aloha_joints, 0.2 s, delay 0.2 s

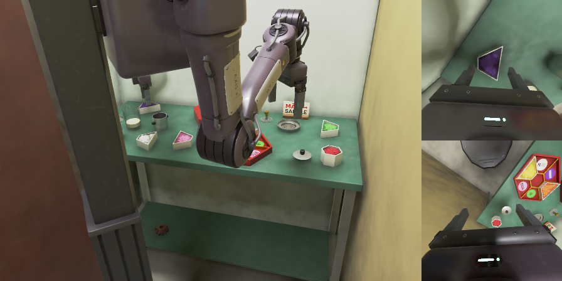R joints 4 -5 -37 108 -4 -115 41, 375 24 248, 0 0 -100, 0 100 0, 110. L joints 46 84 -128 57 -9 28 -93, 143 710 59, 0 0 -100, -4 -100 0, 76. Torso joints 918. Base. Camera -116 -687 642, 31 81 -50, 92 -39 -5
[0.796, 1.459, -2.228, 0.999, -0.158, 0.482, -1.619, 0.69, 0.077, -0.095, -0.652, 1.890, -0.066, -2.009, 0.716, 1.00, 0.918, 0.000, 0.000, 0.000]

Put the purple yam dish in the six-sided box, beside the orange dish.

[0.611, 1.367, -2.106, 0.879, -0.097, 0.517, -1.559, 0.69, 0.077, -0.095, -0.652, 1.892, -0.066, -2.011, 0.717, 1.00, 0.918, 0.000, 0.000, 0.000]
